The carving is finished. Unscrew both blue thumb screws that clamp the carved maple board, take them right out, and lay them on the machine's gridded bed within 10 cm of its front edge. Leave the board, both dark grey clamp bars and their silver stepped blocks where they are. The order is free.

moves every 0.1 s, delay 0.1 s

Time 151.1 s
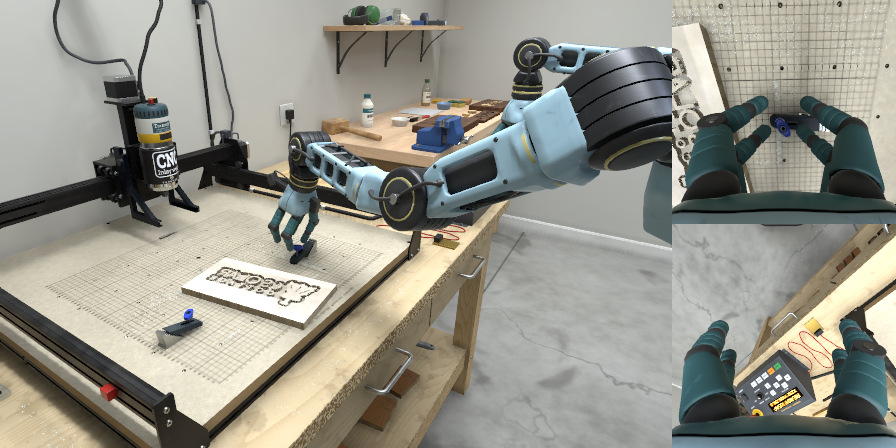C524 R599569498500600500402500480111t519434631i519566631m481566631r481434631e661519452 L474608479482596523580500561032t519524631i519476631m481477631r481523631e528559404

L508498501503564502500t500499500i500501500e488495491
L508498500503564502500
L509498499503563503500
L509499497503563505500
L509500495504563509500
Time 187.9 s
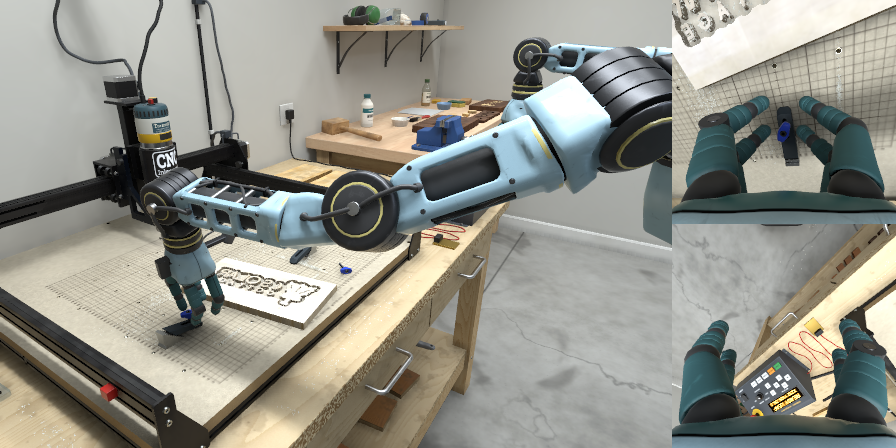C524 R599569498500600500402500480111t519434631i519566631m481566631r481434631e661519453 L438612417499599517569513429030t519523631i519477631m481477631r481523631e509551376

hold
L502499499500499500500t500495500i500505500m500504500r500495500
L502499499500498500500
L502498499500494499500t500495500i500505500m500504500r500495500
L501498500501488499500t500495500i500505500m500504500r500495500
L498498501502470497500t500495500i500505500m500504500r500495500
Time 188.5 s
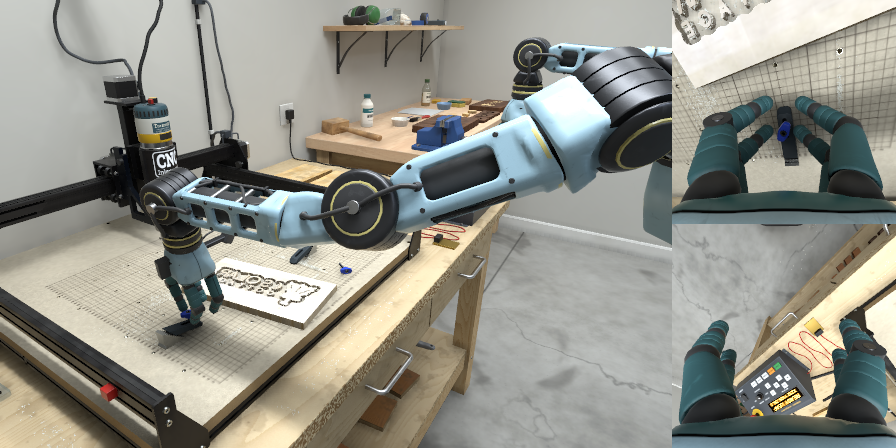C524 R599569498500600500402500480111t519434631i519566631m481566631r481434631e661519453 L438611417499599517574512434018t519517631i519483631m481481631r481517631e509551376

L496498502503453495500t500495500i500505500m500504500r500495500
L494498502505441493500t500495500i500505500m500504500r500495500
L493498501506437493500t500497500i500503500m500500501r500499500
L493498499507436495500t500495497i500509496m500510496r500489495
L493498497507436496500t500489494i500519490m500521490r500478489
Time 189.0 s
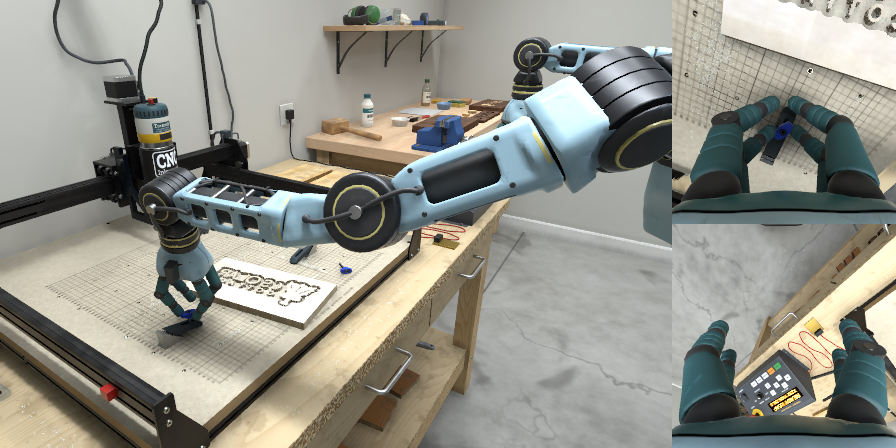C524 R599569498500600500402500480111t519434631i519566631m481566631r481434631e661519452 L435611418493598520600506504006t519511631i519489631m481483632r481515632e510553377

L494498496507436499500t500485491i500525485m500529484r500471483
L495498494506435501500t500487492i500521486m500530483r500470482
L497497493505435503500t500493497i500512493m500521491r500478489
L499497492504435503500t500499500i500503498m500511496r500487495
L500498492502435504500t500506502i500493502m500502500r500496499
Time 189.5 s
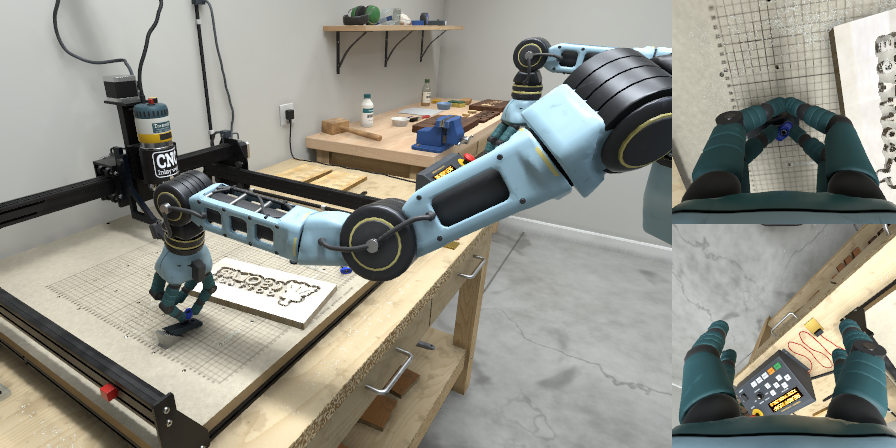C524 R599569498500600500402500480111t519434631i519566631m481566631r481434631e661519452 L431611415475596513548501587000t519507628i519496627m481486630r481513631e516562378

L501498492501435503500
L503498492502435503500r500495498
L504499492503435503500t500493497i500511495m500516493r500481491
L506499492504436504500t500483491i500525485m500529483r500468481
L507498493504439504500t500480488i500529480m500535477r500463475
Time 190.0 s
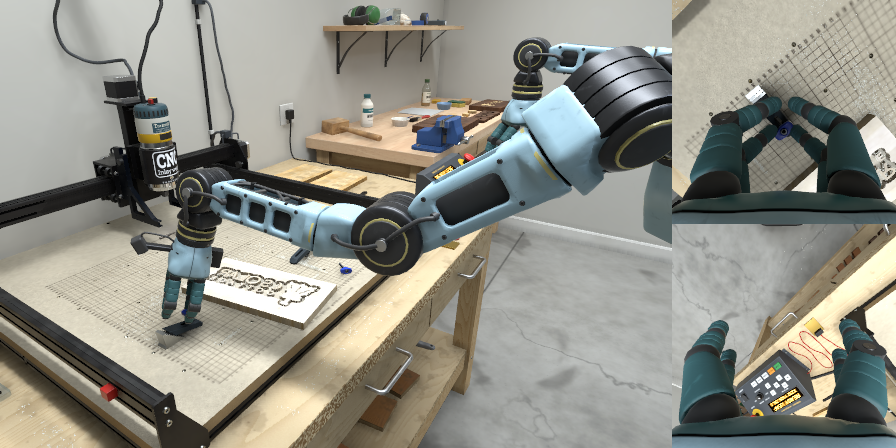C524 R599569498500600500402500480111t519434631i519566631m481566631r481434631e661519452 L432611411472595485442496581000t519507627i519496627m481487630r481513631e517559387

L506498495503458504500t500486492i500521486m500530482r500467479
Lt500493496i500513492m500522489r500475486
L503498498500494501500t500499500i500504498m500513495r500484493
Lt500505502i500494502m500503499r500493497
L502498499t500506503i500491503m500501500r500496499
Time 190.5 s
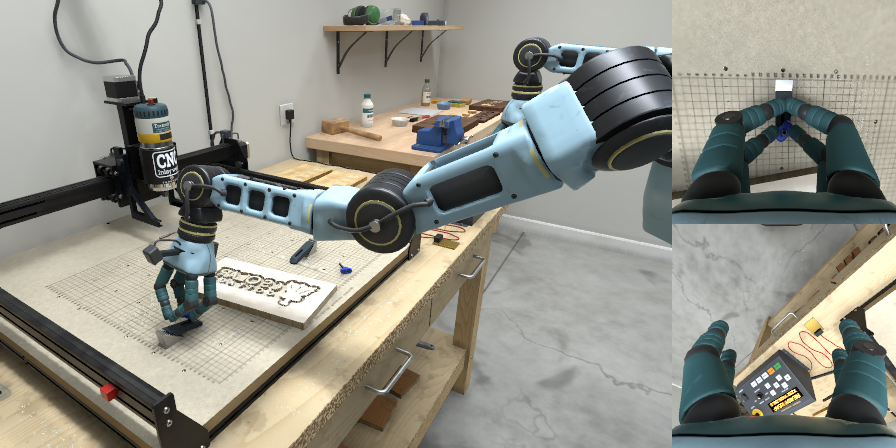C524 R599569498500600500402500480111t519434631i519566631m481566631r481434631e661519453 L433611410475594477416491554000t519508628i519496627m481487630r481513631e516556390

Lt500505502r500495498
Lt500494497i500509495m500515493r500482491
Lt500482490i500525485m500528484r500469481
Lt500479488i500529480m500534478r500464475
L502498499500501500500t500486492i500521486m500531481r500467479
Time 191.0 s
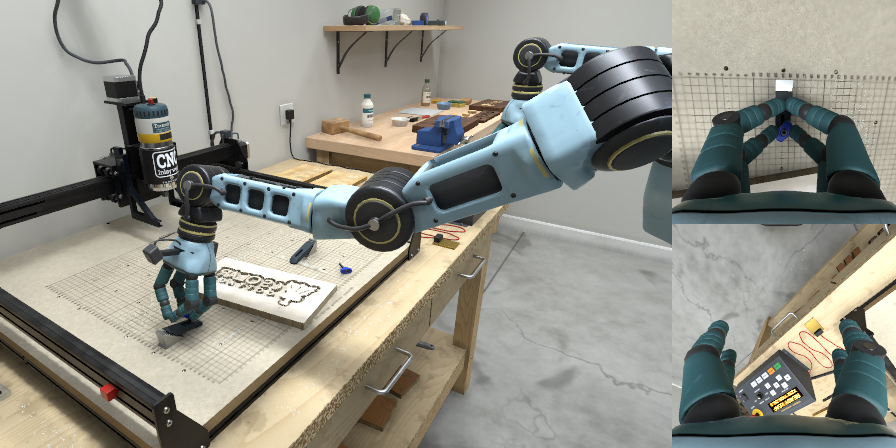C524 R599569498500600500402500480111t519434631i519566631m481566631r481434631e661519453 L433611410476594477416492554000t519507627i519497625m481488629r481512630e516556390

L501496500499516499500t500491495i500514491m500525486r500472484
L498495502497538497500t500504501i500497500m500509496r500489494
L497494504495555496500t500517504i500481505m500493501r500507500
L498493505495562497500t500519504i500477506m500489502r500511501
L500493505497563497500t500514503m500488502r500513501
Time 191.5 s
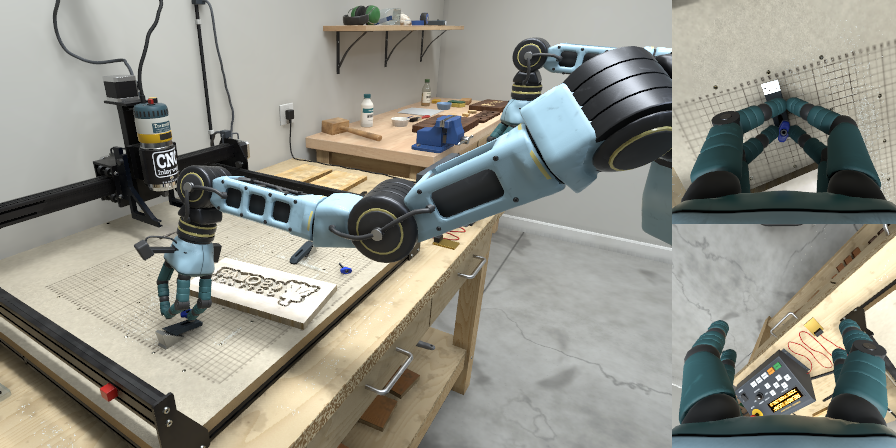C524 R599569498500600500402500480111t519434631i519566631m481566631r481434631e661519453 L431610412470594486451498587013t519517629i519488628m481485630r481514630e518561386

L501496506498564497500t500505501i500491502m500493501r500508501
L501498506499564497500r500503500
L502499506499564497500t500499500i500499500
L504499506498563497500i500501500r500499500
L506499506497563497500t500499500m500501500
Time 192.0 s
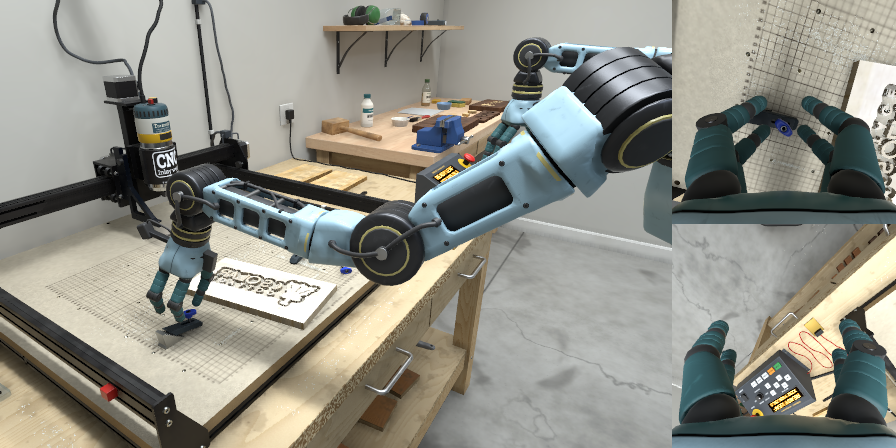C524 R599569498500600500402500480111t519434631i519566631m481566631r481434631e661519452 L431609415475596512548501588034t519525631i519475631m481476631r481524631e516561378

L508500505495563499500t500499500
L509499503494564500500t500499500i500501500
L510501500493564503500t500499500
L510502499494563505500t500499500i500501500
L511504497495563506500
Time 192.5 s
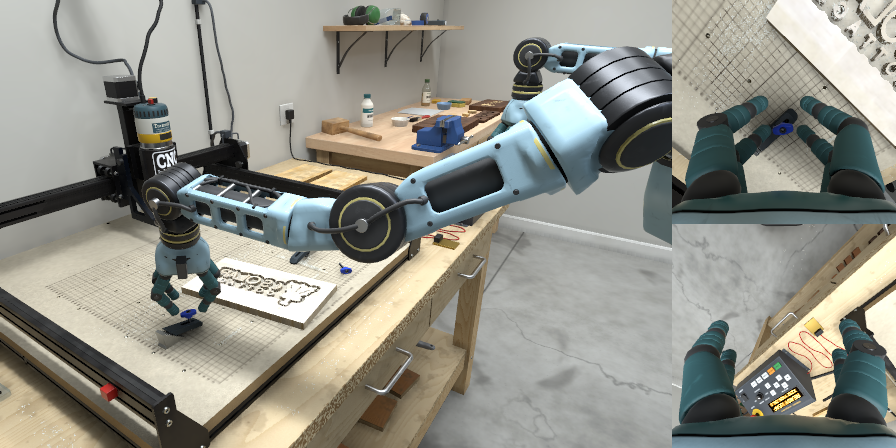C524 R599569498500600500402500480111t519434631i519566631m481566631r481434631e661519453 L435610418493598519600508496031t519524631i519476631m481477631r481523631e510553377

L511504496495562506500
L509504496497547505500
L505501497498525503500
hold
L502499499500502500500
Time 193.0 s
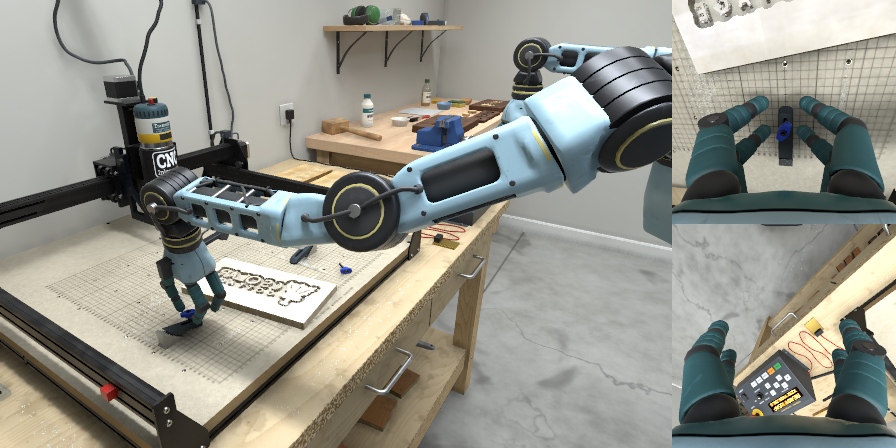C524 R599569498500600500402500480111t519434631i519566631m481566631r481434631e661519452 L438611417498598517578512439031t519523631i519477631m481477631r481523631e509551377

hold
hold
L503498499500499500500t500498500i500502500m500503500r500498500
L503498499500497500500t500495500i500505500m500505500r500495500
L502498499501492499500t500495500i500505500m500505500
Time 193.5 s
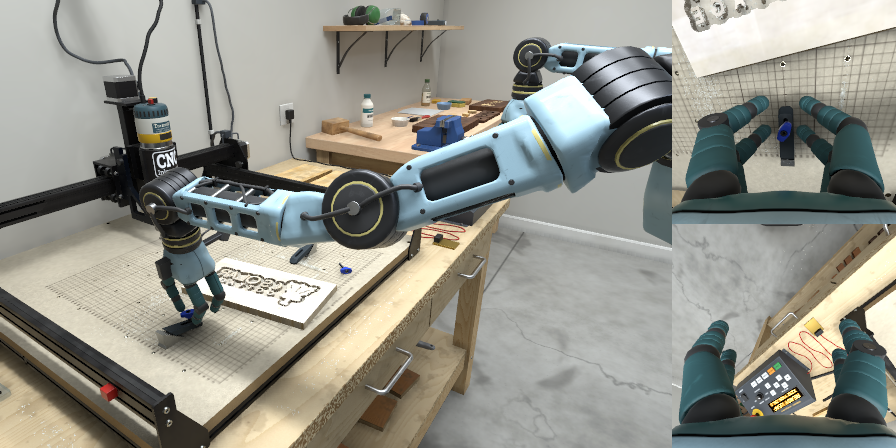C524 R599569498500600500402500480111t519434631i519566631m481566631r481434631e661519452 L438611417499598517578512439028t519522631i519477631m481478631r481522631e509551377

L500498500501484498500t500495500i500505500m500505500r500495500
L497498501503465496500t500495500i500505500m500505500r500495500
L495498501504447494500t500495500i500505500m500505500r500495500
L493497500506436494500t500495500i500505500m500505500r500495500
L492497498507432494500t500495500i500505500m500501500r500500499
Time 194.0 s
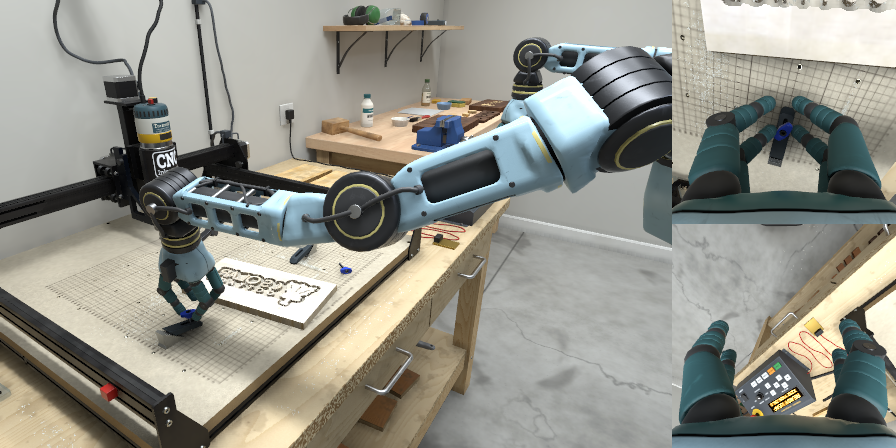C524 R599569498500600500402500480111t519434631i519566631m481566631r481434631e661519452 L436611418495598520598508484013t519514631i519485631m481484632r481516631e510552378

L493498496508430496500t500496500i500505500r500500499
L494498494507430499500t500496498i500507497m500511496r500490497
L496499493506430502500t500491495i500515492m500522491r500479492
L498499492505430503500t500486492i500522487m500530485r500472486
L500498491503430504500t500489494i500518490
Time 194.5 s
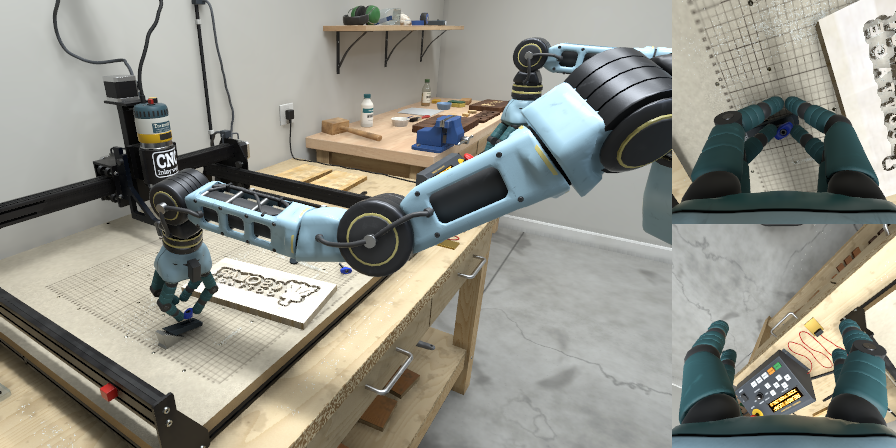C524 R599569498500600500402500480111t519434631i519566631m481566631r481434631e661519453 L432611416477596515559501581000t519507629i519495628m481486631r481514631e516561378

L501498491502430504500t500495498i500508496m500519491r500483492
L503498491502430504500t500502501i500498501m500508497r500493498
L504498492502430503500t500505501i500494501m500504498r500496498
L506499492504430504500t500504501i500495501r500495498
L507499493505434505500t500499499i500501499m500510496r500490496
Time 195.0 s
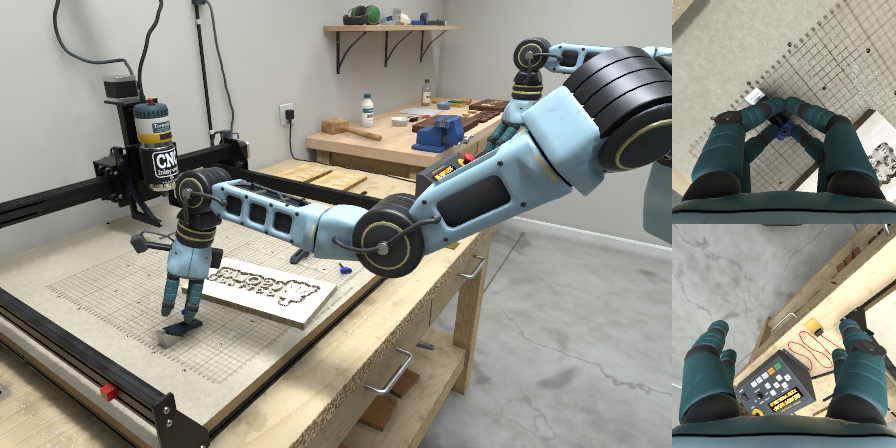C524 R599569498500600500402500480111t519434631i519566631m481566631r481434631e661519452 L431610411470595488454497589001t519510629i519492629m481486631r481515631e518559387

L506499496503454504500t500490496i500515493m500522490r500477490
Lt500482490i500527483m500533480r500466480
Lt500482489i500527481m500536476r500463476
Lt500488493i500518488m500529483r500471483
Lt500495497i500509495m500520490r500480490
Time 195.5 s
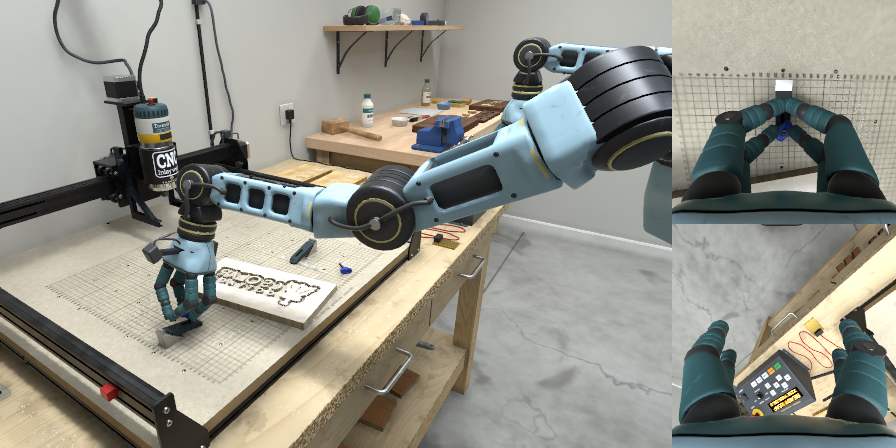C524 R599569498500600500402500480111t519434631i519566631m481566631r481434631e661519452 L433610410476594477417492555000t519506628i519496627m481488630r481513631e516555391

L502498499t500502501i500499500m500511496r500489496
L501498499500508500500t500504501i500496501m500508497r500492497
L499497501498528498500t500508502i500491502m500502498r500497498
L498495503496548496500t500514503i500484504m500494500r500505500e503513484
L498494505495560496500t500514502i500483503m500490500r500509500
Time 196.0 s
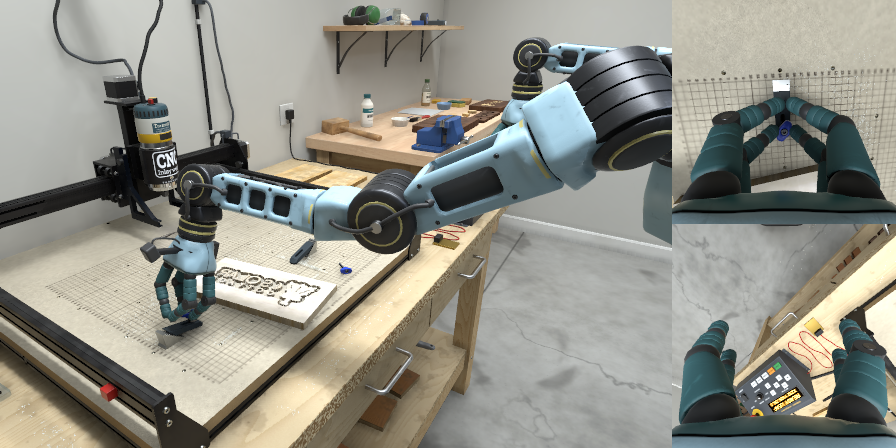C524 R599569498500600500402500480111t519434631i519566631m481566631r481434631e661519453 L432610411473594481430494571007t519513629i519490628m481487630r481514631e517558388

L499494506496564497500m500490501r500510501
L499496506498564498500m500494500r500506500
L500497506499564498500t500501500i500498500
L502498506499564497500
L503499506498564497500t500499500
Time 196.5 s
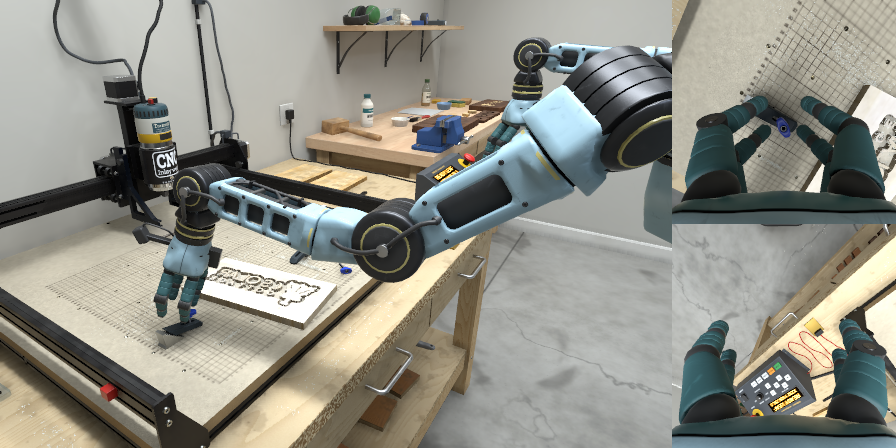C524 R599569498500600500402500480111t519434631i519566631m481566631r481434631e661519452 L431609415472596508531501595033t519525631i519475631m481477631r481523631e517562379

L505499506497564497500i500501500
L507499505496564498500t500499500
L508499504495564500500t500499500i500501500
L509499502494563502500
L510501500494563504500
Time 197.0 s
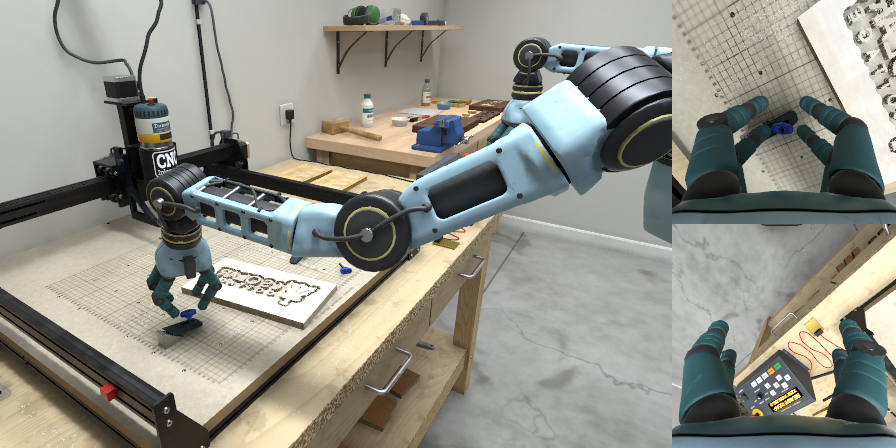C524 R599569498500600500402500480111t519434631i519566631m481566631r481434631e661519453 L434609418488597520594504534031t519523631i519476631m481477631r481523631e511554377

L511503498494563505500
L511504496495563506500
L510504496496554506500
L507502496498534504500
hold
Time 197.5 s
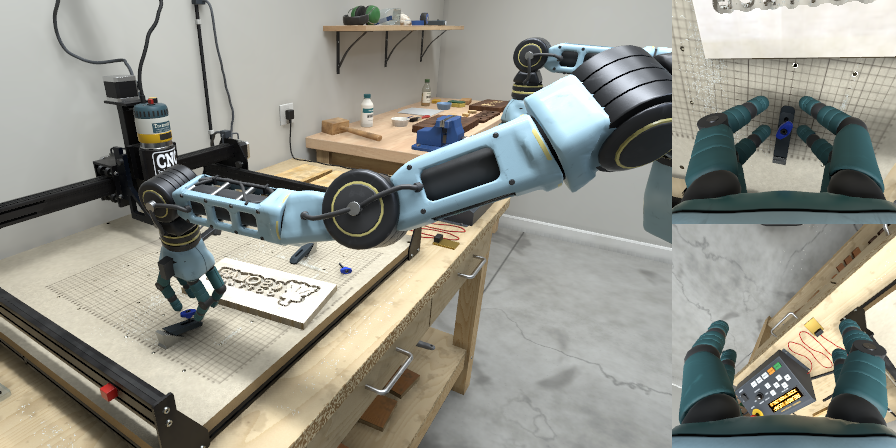C524 R599569498500600500402500480111t519434631i519566631m481566631r481434631e661519453 L438611417498598518580512441030t519523631i519476631m481477631r481523631e509551377

L503499499
hold
L503499499500500500500
hold
hold
L502498499500499500500t500495500i500504500m500504500r500495500
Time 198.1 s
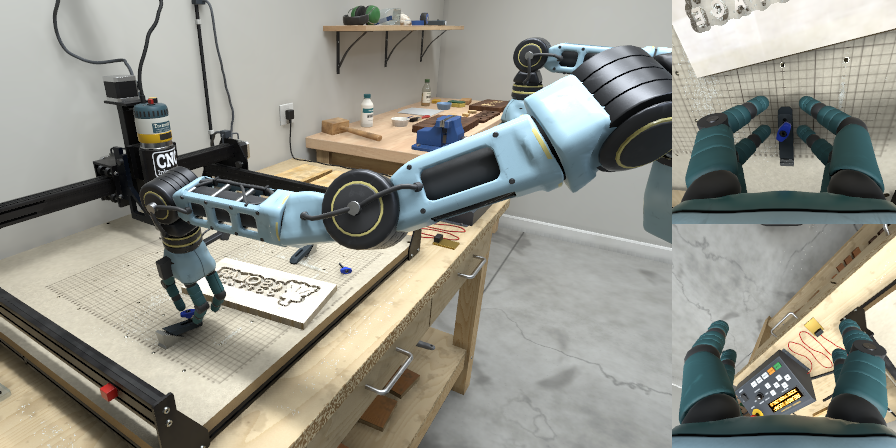C524 R599569498500600500402500480111t519434631i519566631m481566631r481434631e661519453 L438611417499598518578512439030t519523631i519477631m481477631r481523631e509551377

L501498499500497500500
L501498500500492499500t500495500i500504500m500504500
L500499500501484498500t500495500i500504500m500504500r500495500
L498498501503466496500t500495500i500504500m500504500
L495498501504448495500t500495500i500504500m500504500r500496500
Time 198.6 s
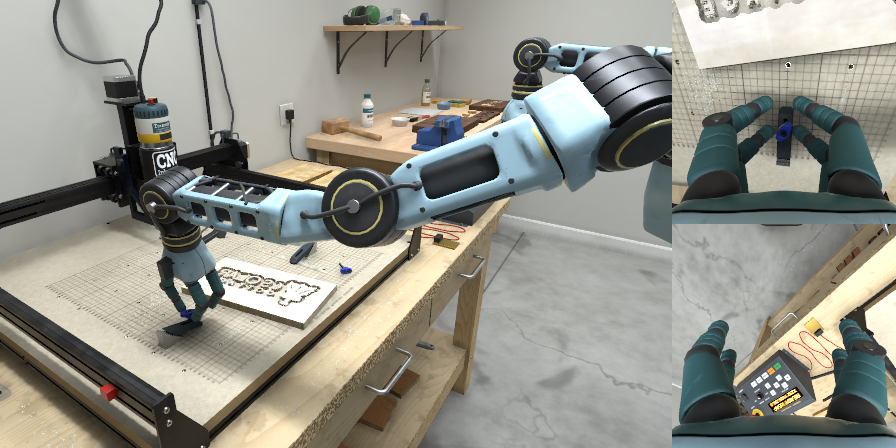C524 R599569498500600500402500480111t519434631i519566631m481566631r481434631e661519452 L437611417498598518590510457016t519515631i519482631m481482631r481516631e509551378

L493497500506436494500t500495500i500504500m500504500r500496500
L492498498507431494500t500496500i500504500m500499500r500501500
L493498496508430496500i500504500r500500499
L494498494507430499500i500504500
L495498492506430502500i500501500m500503499r500497499
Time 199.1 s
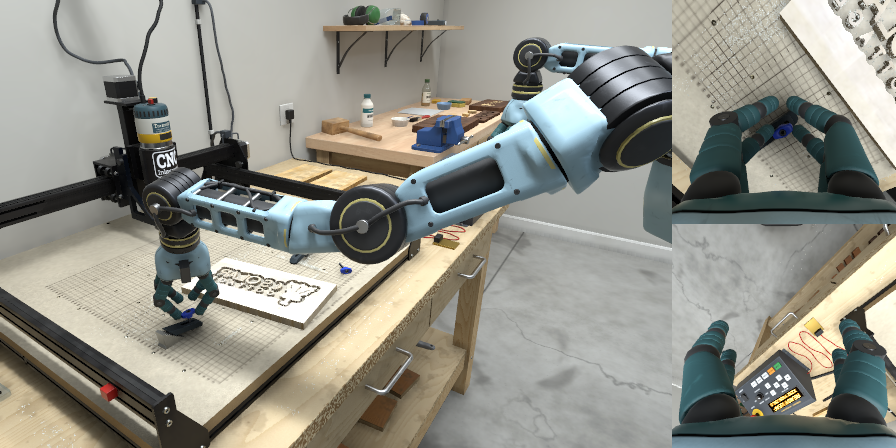C524 R599569498500600500402500480111t519434631i519566631m481566631r481434631e661519453 L432611417482597518575501566005t519510631i519488631m481479632r481518631e513557377

L497498492505430503500t500494497i500508496m500513496r500488496
L499498492503430504500t500487493i500518490m500525490r500476490
L500499492502430504500t500481489i500527483m500534482r500465481
L501499492502430504500t500486492i500522487m500532484r500467483
L503498492502430504500t500493497i500512494m500522491r500476490
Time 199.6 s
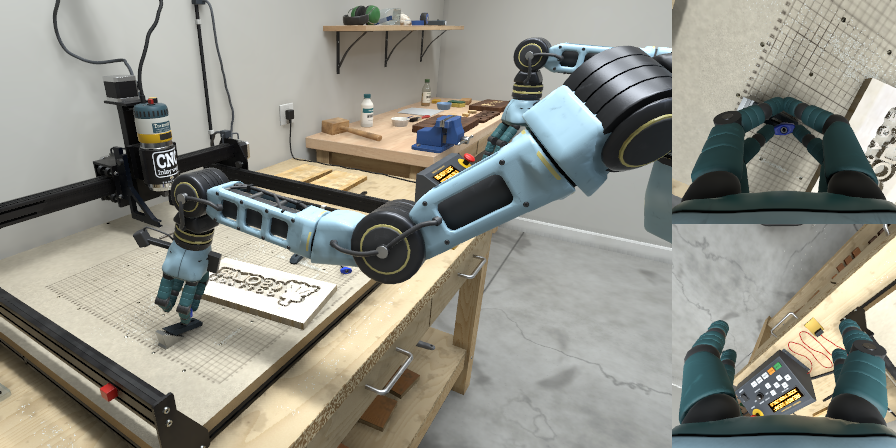C524 R599569498500600500402500480111t519434631i519566631m481566631r481434631e661519452 L432610413469595494475498597000t519504628i519494628m481482631r481517631e518562383

L504498492503430504500t500499500i500502499m500512496r500486495
L505499492504434505500t500504501i500495501m500505498r500494498
L504499494503454504500t500504501i500495501
Li500497501
L502498497t500493497i500511495m500519493r500479492
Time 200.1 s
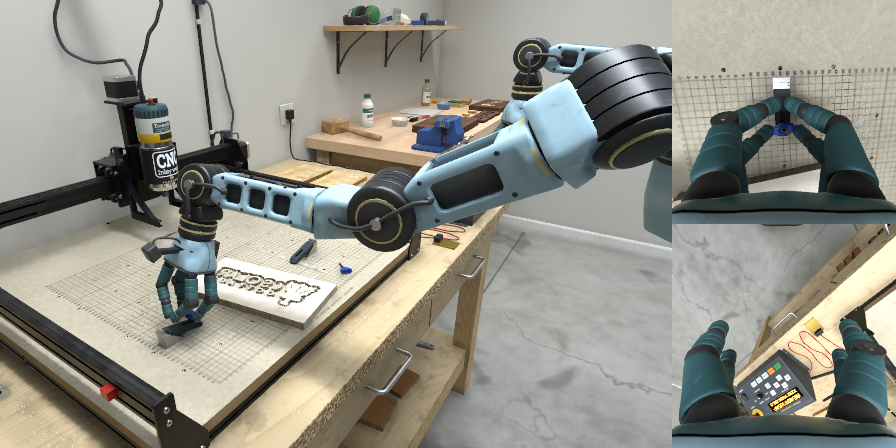C524 R599569498500600500402500480111t519434631i519566631m481566631r481434631e661519452 L433610411476594477417492555002t519508629i519490629m481481631r481518631e516555391

L501498497500499501500t500483491i500525486m500532484r500466483
Lt500480488i500529480m500538478r500460476
Lt500487493i500520488m500531485r500468483
Lt500494496i500510494m500521491r500483491
L498498495499507500500t500497498i500506496m500517493r500488494
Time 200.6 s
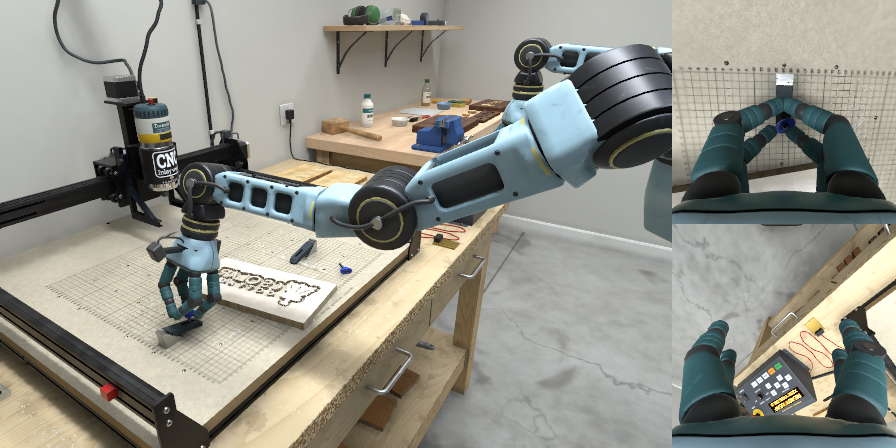C524 R599569498500600500402500480111t519434631i519566631m481566631r481434631e661519452 L434610411476594477416492554000t519505628i519494627m481484630r481510629e517556391

L496497497497527498500t500504500i500498499m500510496r500495497
L494495500495547497500t500515503i500486503m500499500r500505501
R502499498 L494494502495560497500t500520503i500480504m500494500r500511501
L496494504496564497500i500483504m500493501r500512502e501513478
L499496506497565498500t500507501i500491502r500509501
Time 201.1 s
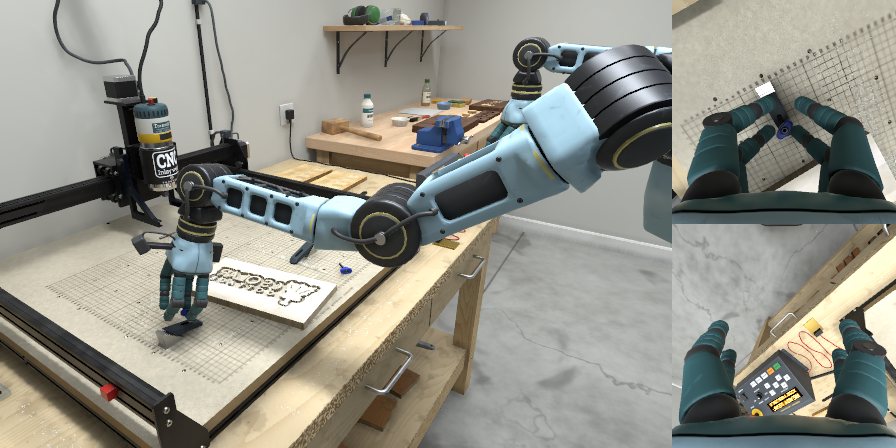C524 R598569497500600500402500480111t519434631i519566631m481566631r481434631e661519452 L431609412470595491468499595030t519524631i519478630m481480631r481520631e518561385

R503500499 L501496507498565498500r500504500
R503500500 L503497509498565497500t500499500i500499500m500499500r500501500
L504498508498565497500i500501500r500499500
R500499498 L505499506497565497500
R500499498 L506499504496565498500t500499500
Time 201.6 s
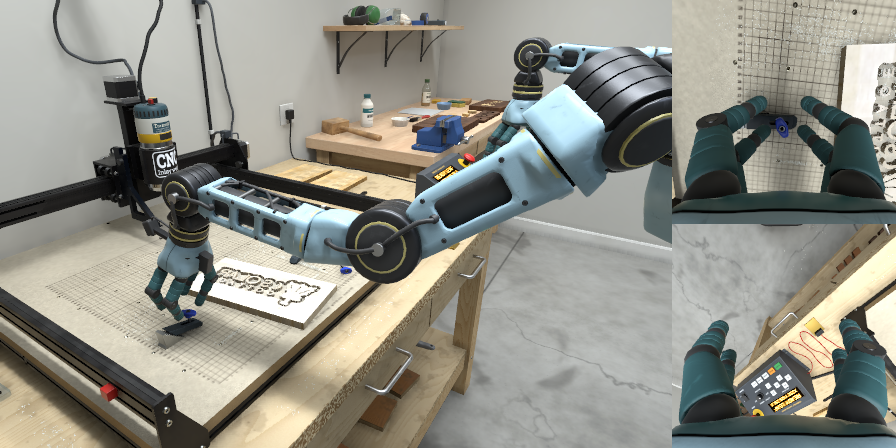C524 R599569498500600500402500480111t519434631i519566631m481566631r481434631e661519453 L432609416478596515563502577033t519525631i519475631m481477631r481523631e515560377

L508499503495565499500
L509499502494564501500t500499500i500501500
L510501500494564504500
L511502499494563506500
L511504497495563507500
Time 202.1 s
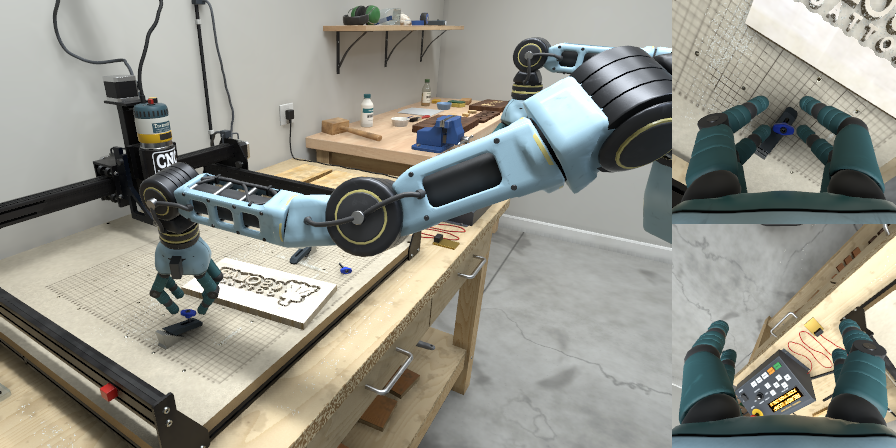C524 R599569498500600500402500480111t519434631i519566631m481566631r481434631e661519452 L436610418494598519599508486031t519524631i519477631m481477631r481523631e510552377

L510504496496556506500
L507502496498537504500
hold
hold
hold
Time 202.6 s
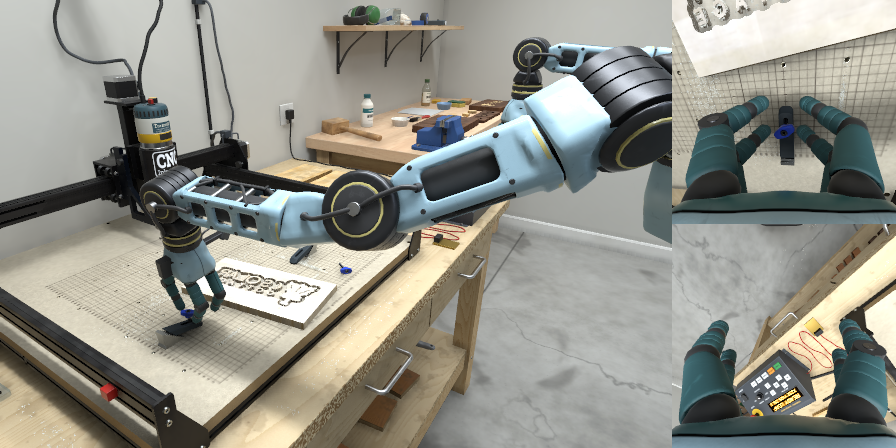C524 R599569498500600500402500480111t519434631i519566631m481566631r481434631e661519452 L438611417498598518578512438030t519524631i519477631m481477631r481523631e509551377

L504498497499514501500
L505498495499528503500
L506499494499538504500
L505501494500538504500
L505501495500526503500
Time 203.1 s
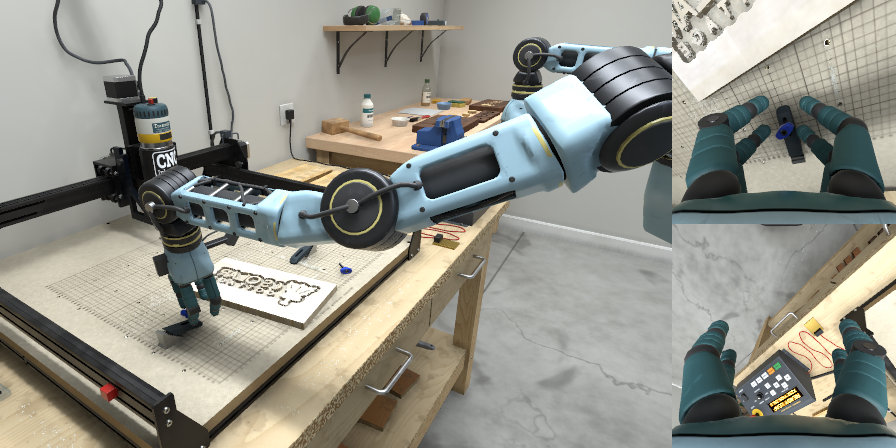C524 R599569498500600500402500480111t519434631i519566631m481566631r481434631e661519452 L439611416501599517547514413030t519524631i519477631m481477631r481523631e509550376

hold
hold
L502499499500501500500
hold
hold
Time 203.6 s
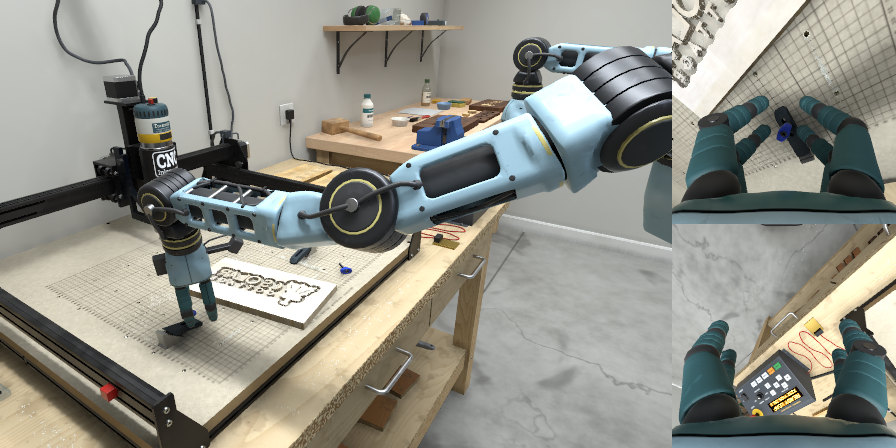C524 R599569498500600500402500480111t519434631i519566631m481566631r481434631e661519452 L439612415502599516537514408030t519524631i519477631m481477631r481523631e508550375

hold
L502498499500498500500t500495500i500505500m500505500r500495500
L502498499500495500500
L502498501500487499500t500495500i500505500m500505500r500495500
L501498502500476498500t500495500i500505500m500505500r500495500
L498497504501459495500t500495500i500505500m500505500r500495500
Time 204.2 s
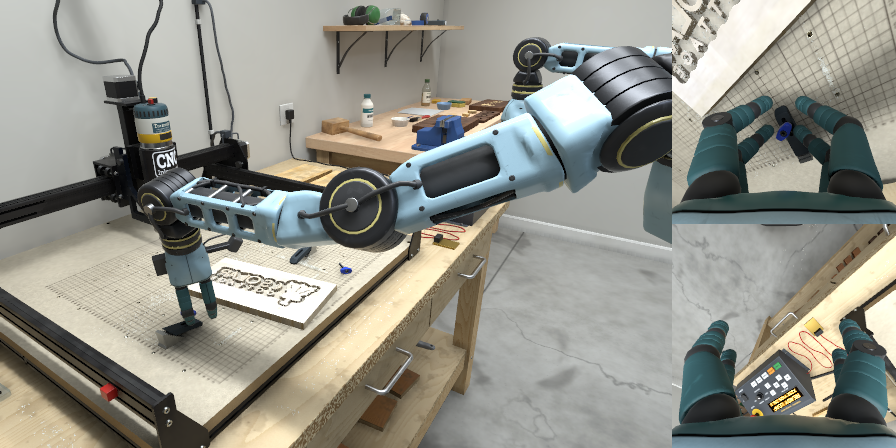C524 R599569498500600500402500480111t519434631i519566631m481566631r481434631e661519452 L439611415501599516546514412020t519518631i519482631m481482631r481518631e509551375

L496497505502444494500t500495500i500505500m500505500r500495500
L494497504504435493500t500495500i500505500m500501500r500499500
L493498503505432493500t500495500i500505500r500500499
L492498501507431493500t500498499i500504499m500506498r500493498
L492498498507430494500t500493496i500513494m500517493r500482493
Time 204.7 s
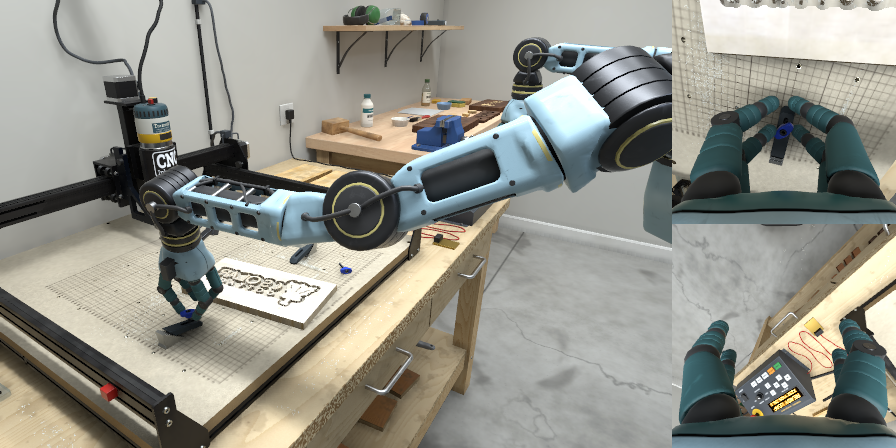C524 R599569498500600500402500480111t519434631i519566631m481566631r481434631e661519452 L436611418495598519598508484005t519510631i519489631m481483632r481517632e510552378

L493498496508430496500t500487493i500522488m500527487r500472487
L494498494507430499500t500486492i500523485m500531483r500469483
L496498493506430502500t500490495i500516490m500527486r500474486
L498498492505430503500t500497498i500506496m500517492r500484492
L500498491504430504500t500504501i500496500m500507497r500493497
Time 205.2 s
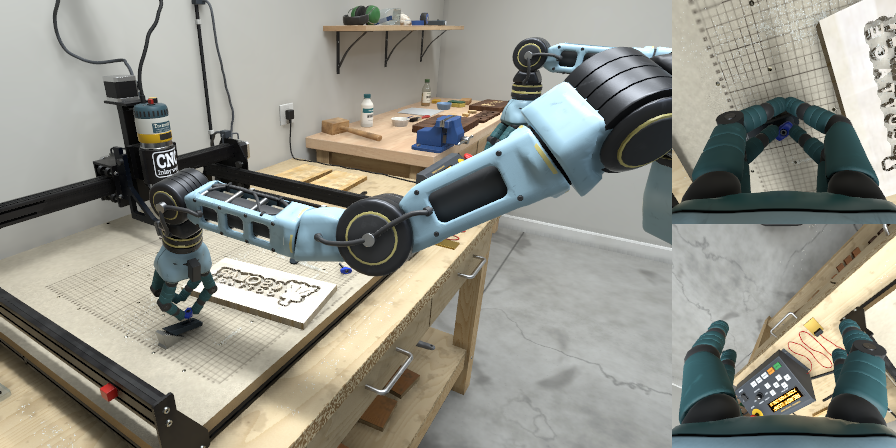C524 R599569498500600500402500480111t519434631i519566631m481566631r481434631e661519452 L431610415475596513549501587000t519507628i519495628m481487631r481513631e516561377

L502498491502430504500t500505502i500494502m500504499r500496499
L503499491502430503500
L505499492502430503500t500494497i500509496m500517493r500482492
L506499492503430504500t500484491i500524486m500530483r500468482
L508499493504434505500t500480488i500529480m500536476r500462475
